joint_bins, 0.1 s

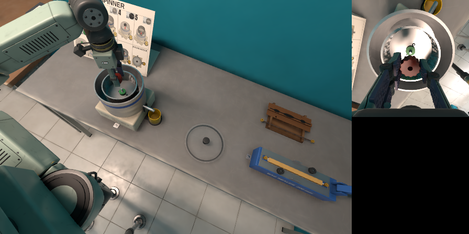R joints -98 111 65 111 61 104 -157, 544 234 231, 0 0 -100, -70 -72 0, 33. Torso joints 574. Base. Camera 377 -144 726, 35 22 -91, 65 -76 7

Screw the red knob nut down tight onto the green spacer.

128 127 130 130 130 126 128 52 128 128 128 128
